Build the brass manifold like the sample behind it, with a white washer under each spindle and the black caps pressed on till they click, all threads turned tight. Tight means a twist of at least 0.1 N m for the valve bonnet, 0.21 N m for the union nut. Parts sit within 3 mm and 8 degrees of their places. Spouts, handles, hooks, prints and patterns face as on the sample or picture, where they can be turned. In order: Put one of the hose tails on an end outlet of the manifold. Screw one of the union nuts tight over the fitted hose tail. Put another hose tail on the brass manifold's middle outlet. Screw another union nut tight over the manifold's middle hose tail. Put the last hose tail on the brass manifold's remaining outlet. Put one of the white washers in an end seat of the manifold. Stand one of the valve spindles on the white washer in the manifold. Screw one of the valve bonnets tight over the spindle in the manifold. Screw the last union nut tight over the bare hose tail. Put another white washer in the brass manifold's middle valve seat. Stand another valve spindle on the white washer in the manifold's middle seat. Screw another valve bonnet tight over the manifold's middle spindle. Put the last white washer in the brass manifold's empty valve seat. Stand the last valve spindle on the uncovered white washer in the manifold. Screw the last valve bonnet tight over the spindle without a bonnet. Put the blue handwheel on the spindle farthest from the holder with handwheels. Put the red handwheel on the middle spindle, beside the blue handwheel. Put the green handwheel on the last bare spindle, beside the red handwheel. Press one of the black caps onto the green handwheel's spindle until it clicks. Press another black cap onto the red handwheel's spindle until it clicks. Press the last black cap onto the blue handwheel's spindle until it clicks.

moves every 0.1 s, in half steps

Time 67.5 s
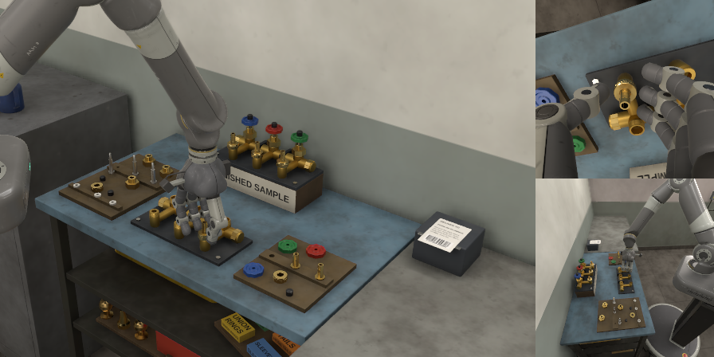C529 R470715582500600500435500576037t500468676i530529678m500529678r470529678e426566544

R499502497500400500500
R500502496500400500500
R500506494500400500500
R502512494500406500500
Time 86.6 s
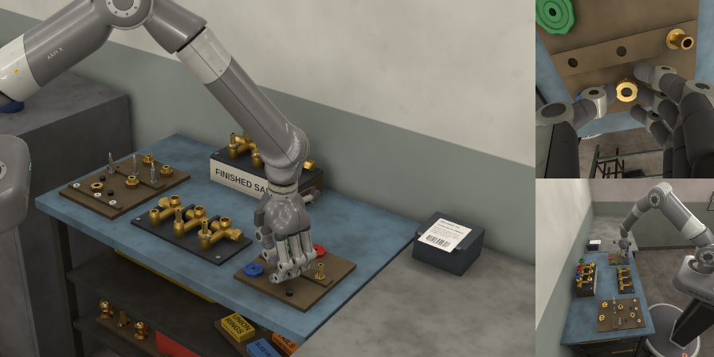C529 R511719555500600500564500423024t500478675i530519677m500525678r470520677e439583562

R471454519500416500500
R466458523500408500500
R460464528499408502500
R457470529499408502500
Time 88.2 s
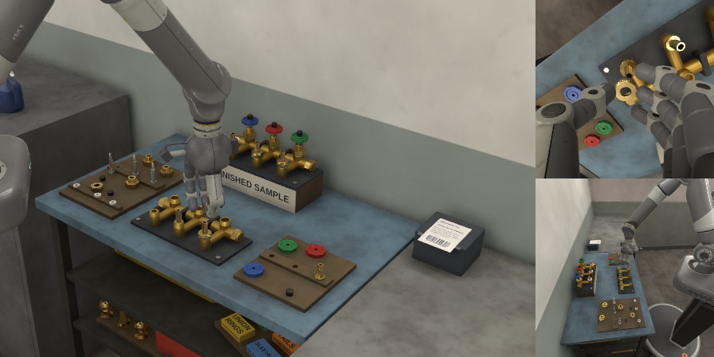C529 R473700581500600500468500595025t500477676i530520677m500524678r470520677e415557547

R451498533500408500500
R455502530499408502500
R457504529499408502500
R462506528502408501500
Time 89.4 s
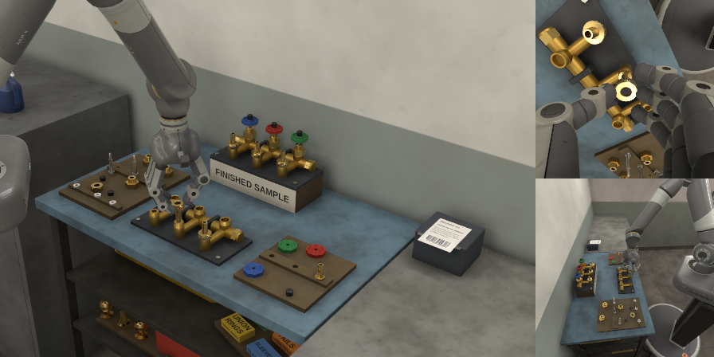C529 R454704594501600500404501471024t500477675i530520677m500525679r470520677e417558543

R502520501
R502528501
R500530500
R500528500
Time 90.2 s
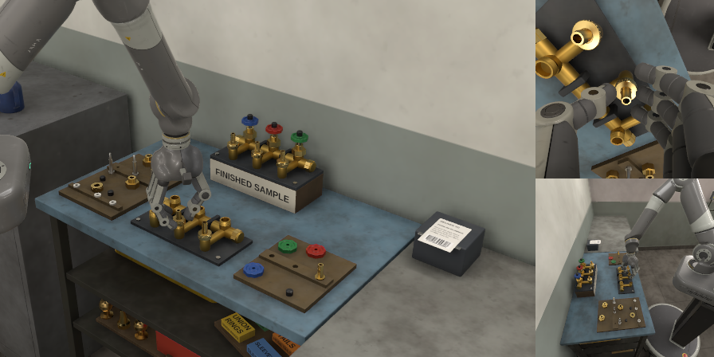C529 R455714594500600500404500471024t500478675i530520677m500525679r470520677e424564545

hold
R501500498500546500500t500503500i500499500m500493498r500499500
R501502496500592500500t500507498i500497499m500491497r500497499
R500502496500604500500t500508498
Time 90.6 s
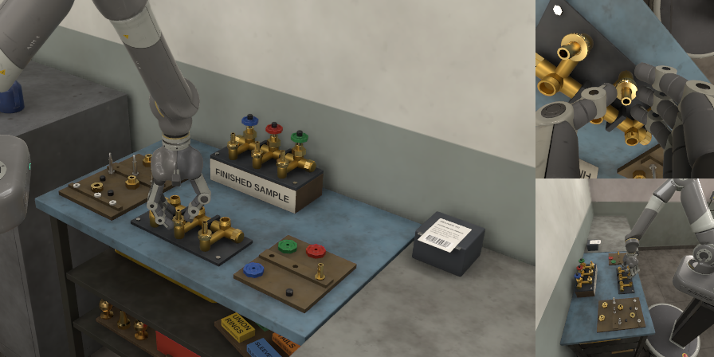C529 R455714594500600501400500505023t500478675i530520677m500525679r470520677e422563548

R500500496500606500500i500497499
R500500496500606500500m500490497r500498500
R499502497499606502500
R497502497499606502500
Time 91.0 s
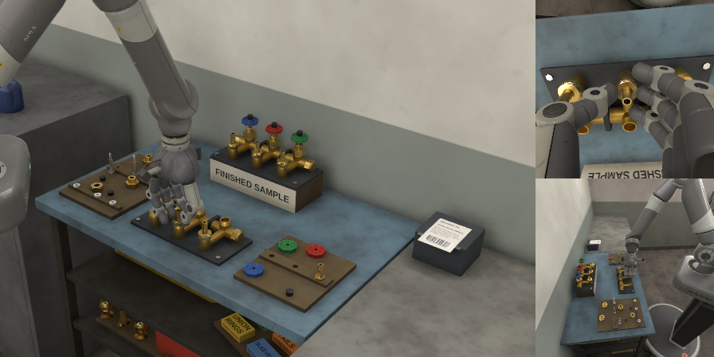C529 R455714593500600501436500577022t500480675i530517676m500525679r470517676e419560555

R497502497499606502500
R496502499500606500500
R496500499500604500500
R496500499500606500500
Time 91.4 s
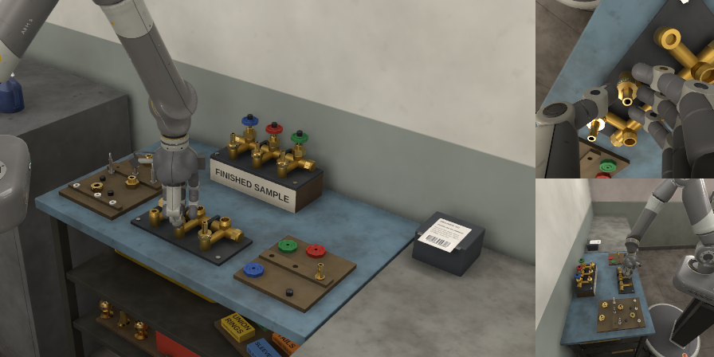C529 R454714593500600501513499599022t500480675i530517676m500525679r470517676e415559562

R496502500499606502500i500499500m500488496
R497502501499604502500
R497502501500604500500r500499500
R497502503500606500500
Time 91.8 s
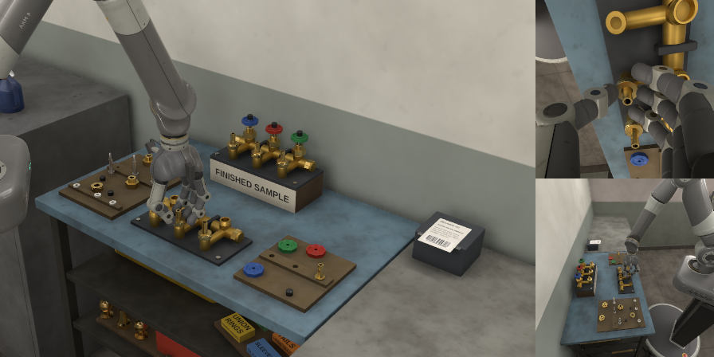C529 R454714593500600501582500558022t500480675i530516676m500525678r470516676e411558569

R499502504500606500500
R499502504500604500500
R499502504500604500500
R501502503500606500500
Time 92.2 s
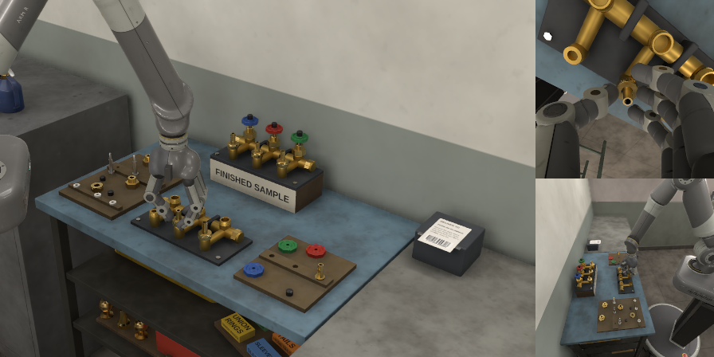C529 R453714594500600501598500479022t500480675i530516676m500525678r470516676e407559577

R501502503500606500500
R501502503500606500500
R503502503500604500500
R503502503498604499500
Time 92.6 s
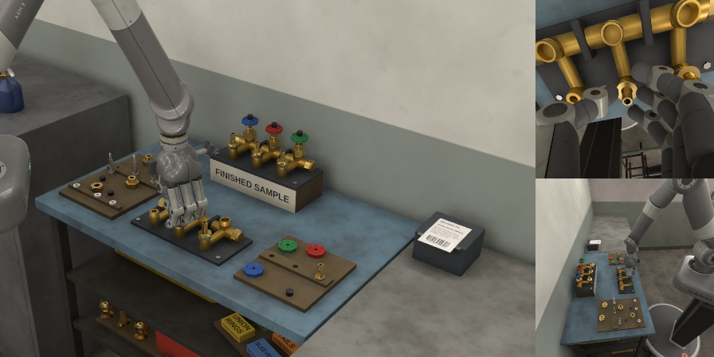C529 R454714594500600501551501414022t500480675i530516676m500525678r470516676e403560585

R502502501497606501500
R504502501500606500500
R504502500500604500500
R503502499500604500500
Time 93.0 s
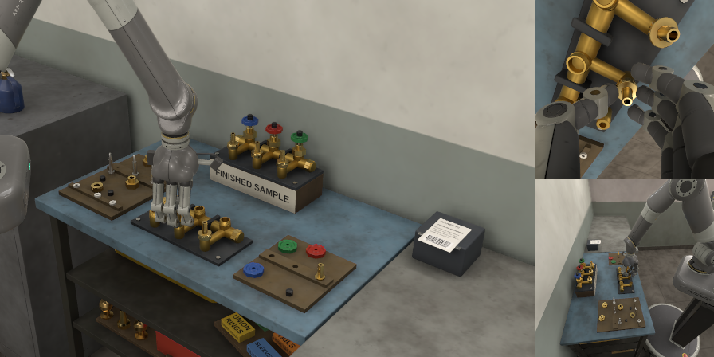C529 R454714594500600500472500404021t500480675i530516676m500525678r470516676e398563594

R503504499500606500500t500504499m500489497r500501500
R503502499500606500500t500501500i500503501m500492498r500503501
R503502499498598499500
R503504499498560499500
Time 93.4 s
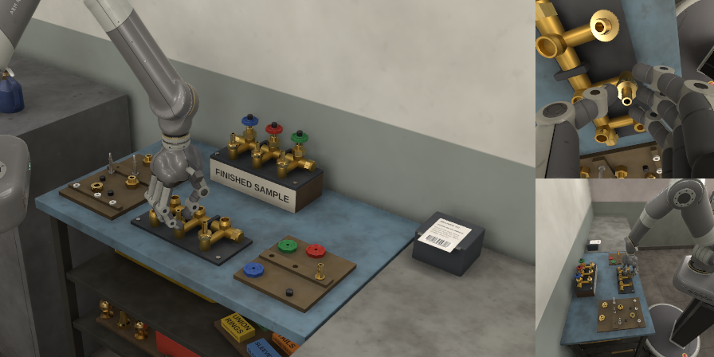C529 R455714594500600500411500454022t500479675i530518677m500525678r470518677e393568604

hold
Rt500501500
R500502500500498500500
R500500500500500500500
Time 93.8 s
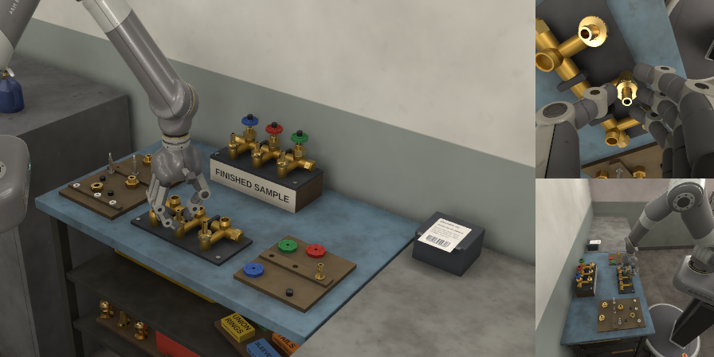C529 R455714594500600500408500462022t500479675i530519677m500525678r470518677e392569605

hold
hold
hold
R500500500500500500500
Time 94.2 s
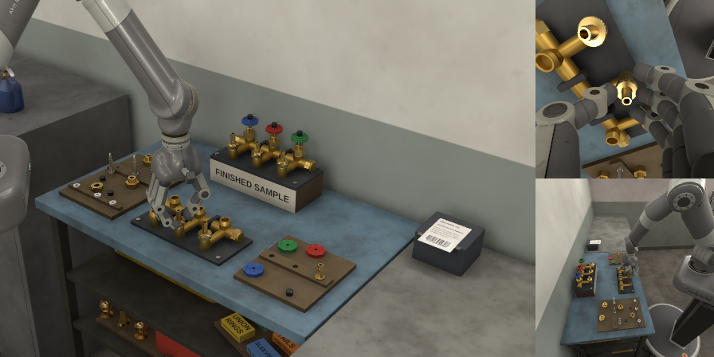C529 R455714594500600500407500463022t500479675i530519677m500524678r470518677e392569605

hold
hold
hold
Rm500493498
R502502501500496500500t500501500m500497499
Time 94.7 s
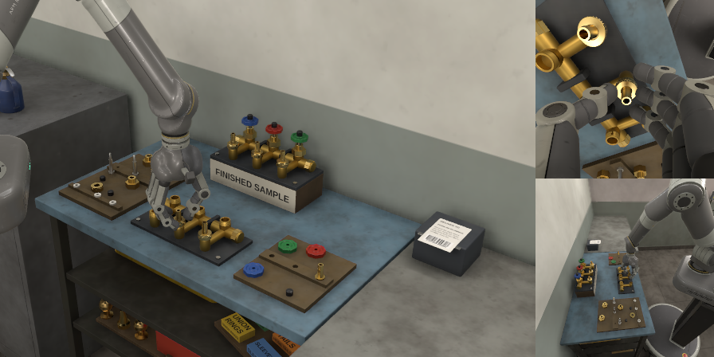C529 R455713594500600500407500463022t500479675i530519677m500524678r470518677e391569605

R502504501500492500500t500499500m500501500
R502504501499490502500t500498500i500502500m500501500r500502500
R501502498499484502500t500497500i500504500m500502500r500504500
R499500497500452500500t500496500i500505500m500503500r500505500
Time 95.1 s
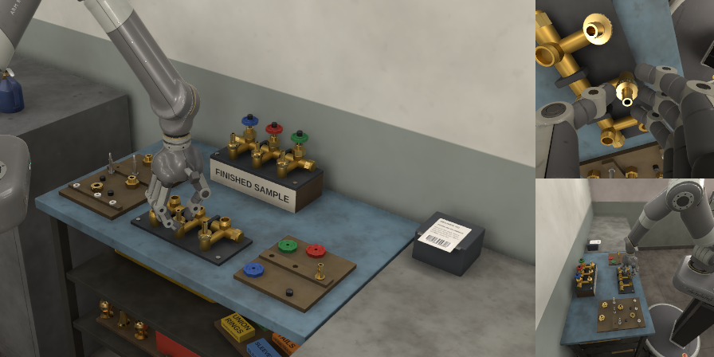C529 R455714594500600500411499455026t500477676i530520677m500527678r470520677e393569605

R498496499500416500500t500493500i500507500m500506499r500508500
R498496499500400500500t500493501i500506501m500504500
R498498499500398500500t500495500m500500499r500505501
R498500499500398500500i500503501m500498500
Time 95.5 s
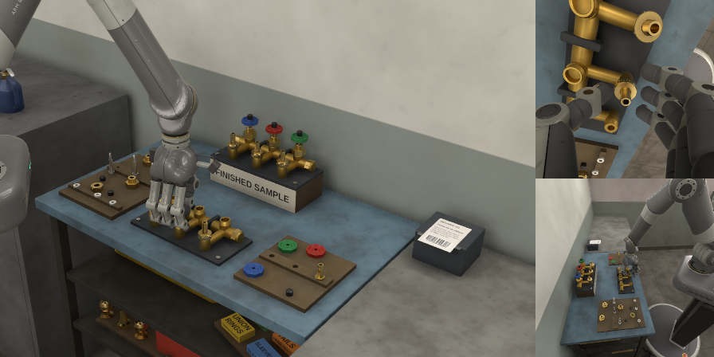C529 R454713594500600499472499404037t500470676i530527678m500530678r470528678e397564596

R498500499502398501500
R498500499502398501500t500499500
R498500499500398500500
R498502499500398500500
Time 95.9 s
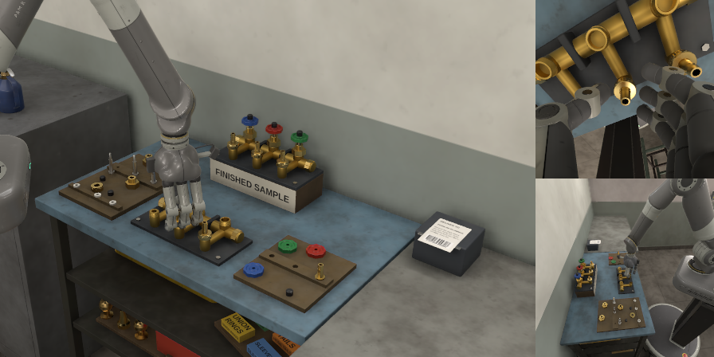C529 R454714594500600500549500413036t500469676i530529678m500529678r470529678e402561587

R500502500500398500500
R501502498500400500500
R501500498500400500500
R498500499499398502500
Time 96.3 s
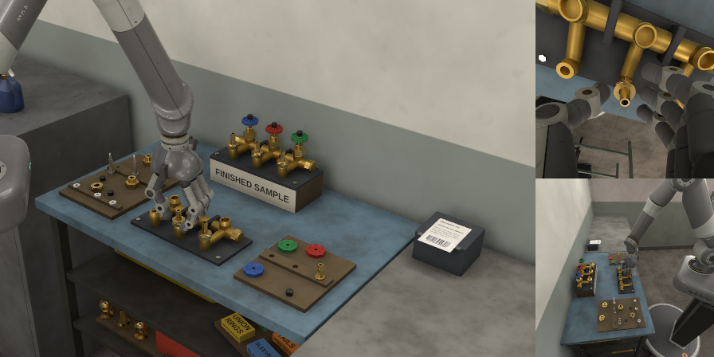C529 R454714594500600500597500474036t500469676i530529678m500529678r470529678e406559579

R498502499499398502500
R500502500500400500500
R500500500502398501500
R501500498502398501500
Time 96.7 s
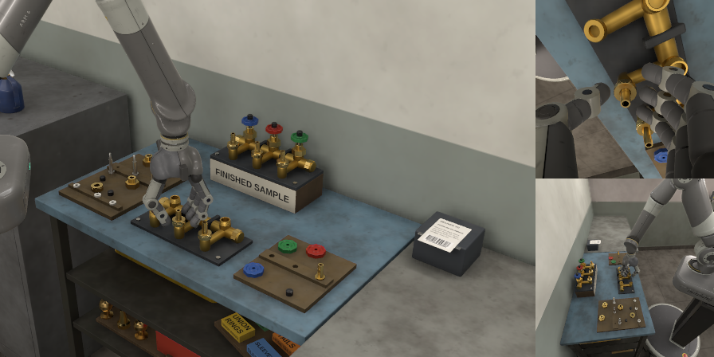C529 R454714594500600500586500551036t500469676i530529678m500529678r470529678e411559572

R501502498500400500500
R500502500500398500500
R500502500500398500500
R501502498500400500500
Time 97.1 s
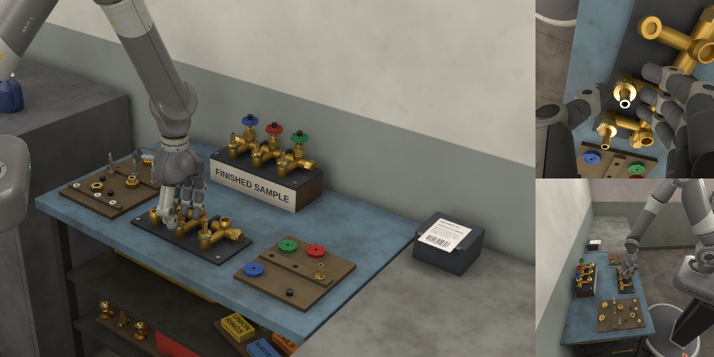C529 R454715594500600500524500597036t500469676i530529678m500529678r470529678e415559565

R500500500500400500500
R500500500500398500500
R500502500500398500500
R500502500500400500500
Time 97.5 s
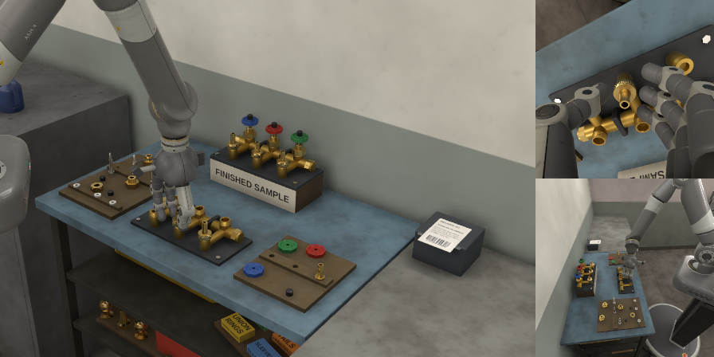C529 R454715594500600500447500585036t500469676i530529678m500529678r470529678e419561557

R500502500500398500500
R500502500500398500500
R500502500500400500500
R500506500500398500500
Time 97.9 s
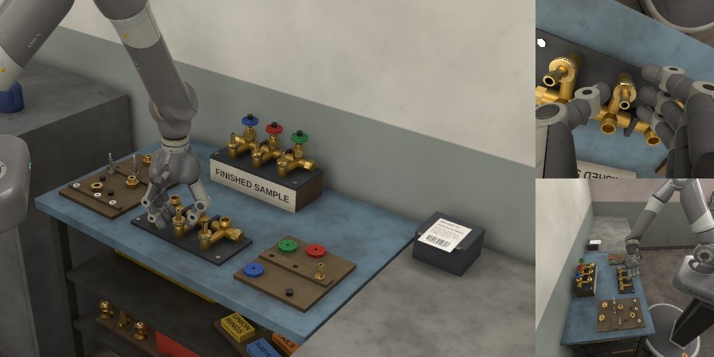C529 R454715594500600500402500522036t500469676i530529678m500529678r470529678e423563550

R500508500500406500500
R500506500500442500500
hold
hold
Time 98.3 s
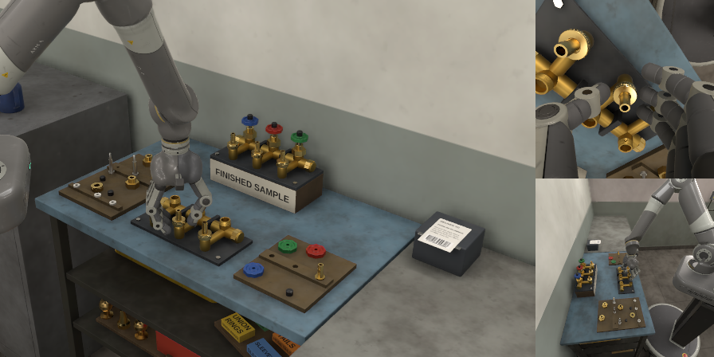C529 R454716594500600500401500486036t500469676i530529678m500529678r470529678e425565547

hold
R500500500500502500500t500504500i500496500m500496500r500495500
R500500500500504500500t500512500i500488500m500489500r500488500
R500498500500506500500i500488500m500489500r500488500
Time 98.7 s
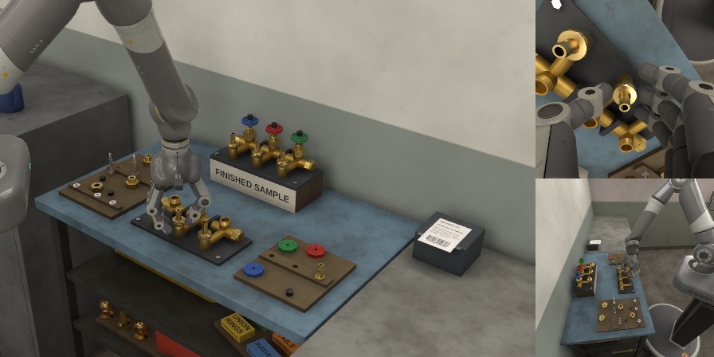C529 R454716594500600500401500488026t500475676i530522678m500524678r470522678e425565547

R500498500500508500500t500512500i500488500m500488500r500489500
R500500500500510500500t500498500i500494500m500501500
R501500498500518500500t500505498i500499499m500496498r500499499
R501502498500552500500t500511495i500498498m500492497r500498498
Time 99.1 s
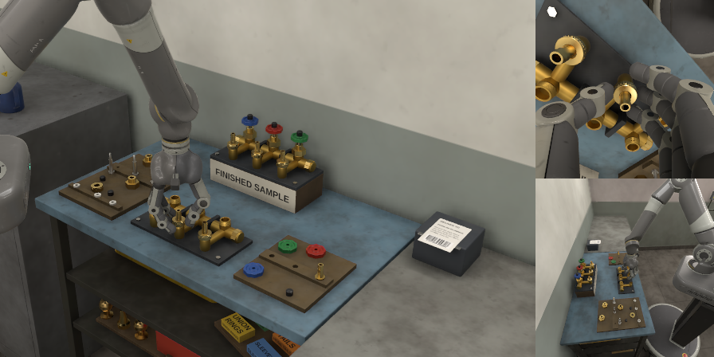C529 R454716594500600500400500503025t500475677i530514678m500524679r470514678e425565548

R501502498500588500500t500517493i500496497m500489496r500496497
R499500497500602500500t500518493i500495498m500488496r500495498
R499498497500604500500t500516494m500487496
R499498497500604500500
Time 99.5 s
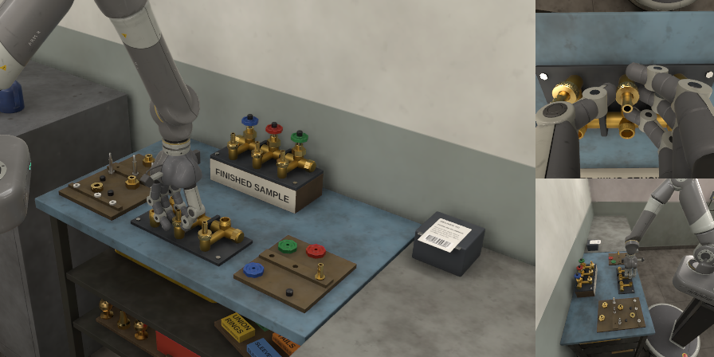C529 R455717593500600500424500565023t500479675i530510676m500525679r470510676e422563554

R498498499500604500500t500514495m500485496
R498500499498604499500
R498500499498604499500
R497498501500604500500e476492540
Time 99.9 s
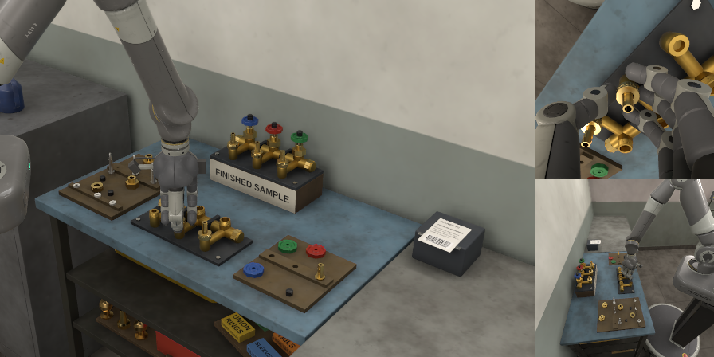C529 R454717593500600500495500600023t500479675i530509675m500526679r470509675e418561561

R497498501500604500500
R497500501498604499500
R499500502498604499500
R499498502500604500500
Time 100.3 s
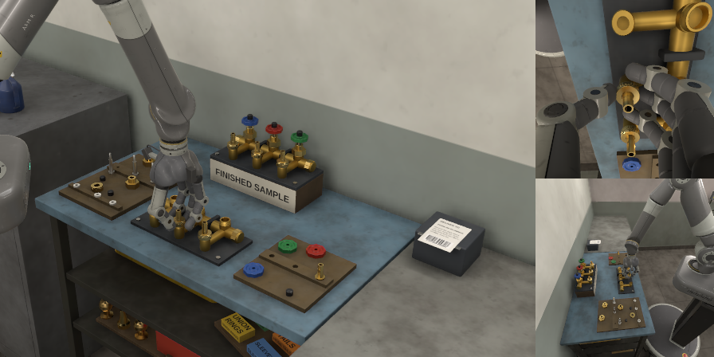C529 R453717593500600500576500565023t500479676i530509675m500526679r470509675e414560569

R499500502500604500500
R499500502499604502500
R501498503499604502500
R501500503500602500500
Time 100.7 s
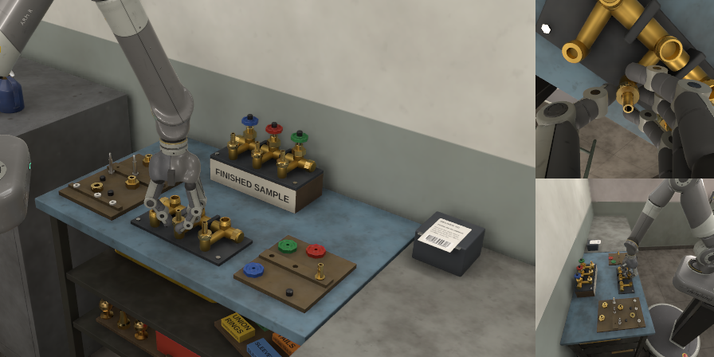C529 R453717594500600501599500490023t500479676i530509675m500526679r470509675e410560577

R501500503498602499500
R502500501499604502500
R502500501500604500500
R502500501500604500500
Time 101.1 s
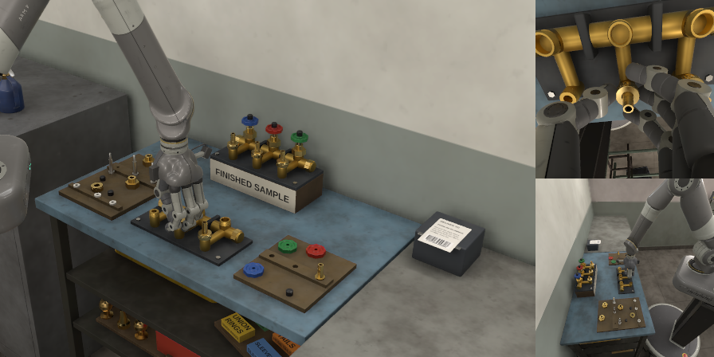C529 R454717595500600500561500421023t500479676i530509675m500526679r470509675e405562585

R502500501500604500500
R503500499500604500500
R503500499500604500500
R503500499500602500500
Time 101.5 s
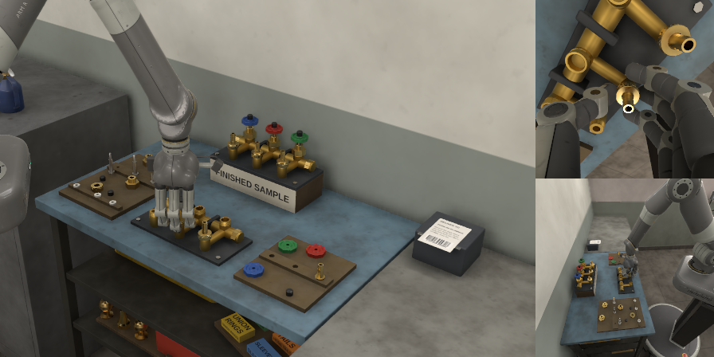C529 R454717595500600500494500400023t500479676i530509675m500526679r470509675e400565594

R501500498500602500500t500513495m500484495
R501500498500604500500
R501500498502604501500
R501500498500604500500
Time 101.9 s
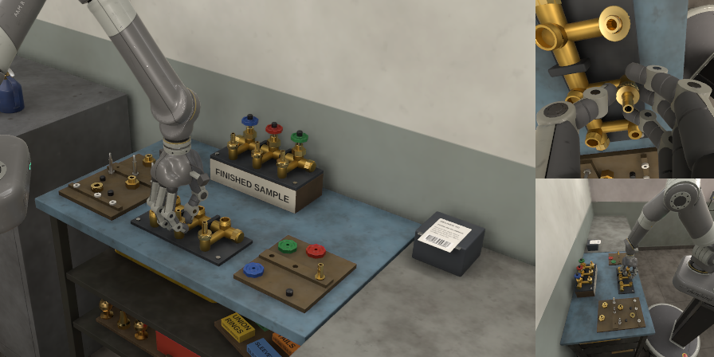C529 R455717594500600500424500435023t500479676i530509675m500526679r470509675e395570604

R501500498500596500500
R499498497501558498500
R498498499501520498500
R500500500
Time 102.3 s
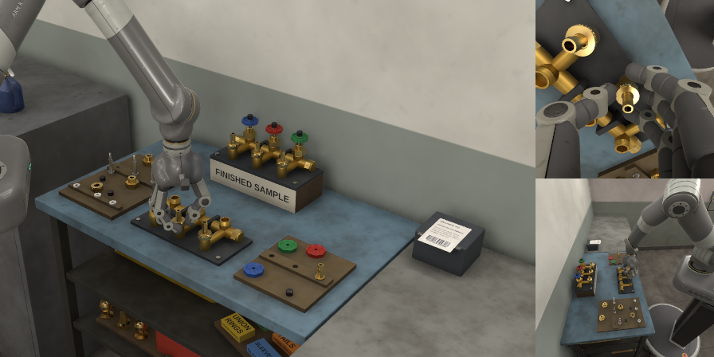C529 R455717594500600500403500477023t500479676i530509675m500526679r470509675e392573610

hold
Rt500509497m500487496
R500498500500496500500t500503499m500496499
R500498500500494500500t500499500i500501500m500501500r500501500
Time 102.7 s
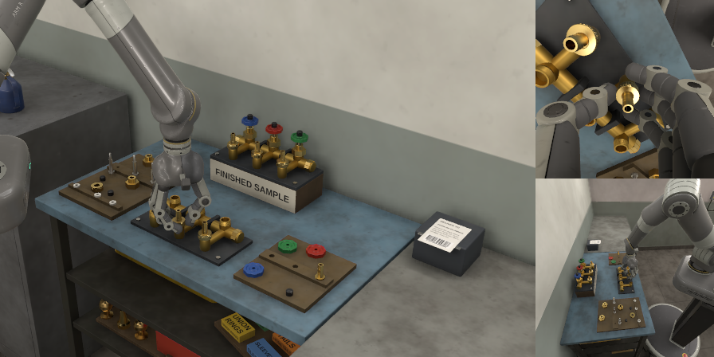C529 R455717594500600500403500475025t500478676i530509675m500527679r470509675e392573610

R500500500500494500500t500498500i500502500m500502500r500502500
R498498499500486500500t500497500i500504500m500503500r500504500
R498492499500450500500t500496499i500505500m500504499r500505500
R498490499500412500500t500491500i500515502m500506500r500515502
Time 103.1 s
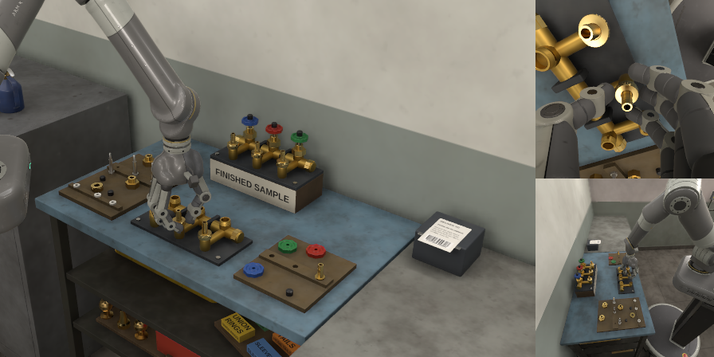C529 R455716594500600500414499449032t500475676i530514675m500530679r470514675e393571607

R498492499500396500500i500514502m500502499r500515502
R498496499500396500500t500495500i500512502m500498499r500512502
R497498501502396501500r500506501
R498500499502396501500
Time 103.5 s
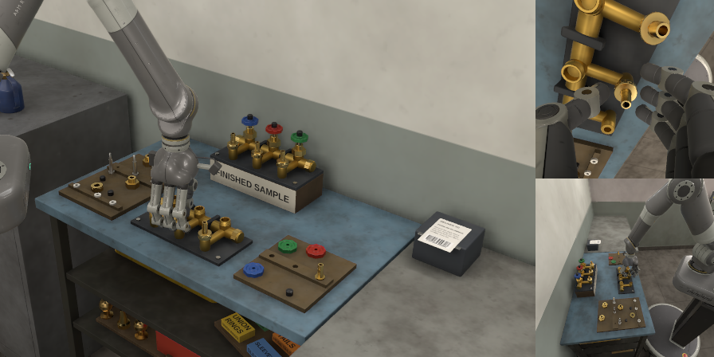C529 R454715594500600500469500405038t500469676i530527678m500530678r470527678e398565597

R499500497500394500500
R498498499500394500500i500501500m500499500r500501500
R498498499500396500500
R500500500500396500500
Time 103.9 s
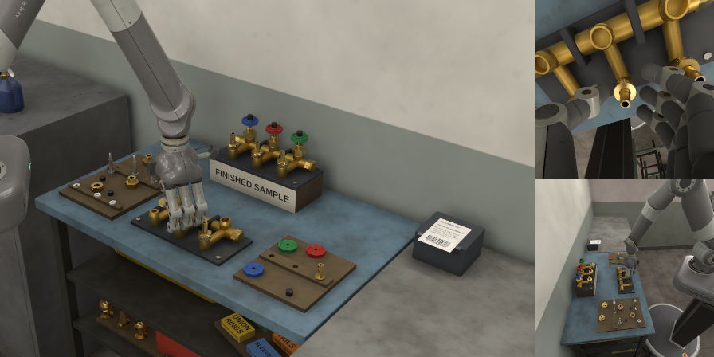C529 R454715594500600500548500413037t500469676i530528678m500529678r470528678e403562587

R500500500500396500500
R500500500500396500500
R498500499499396502500
R499500497499396502500
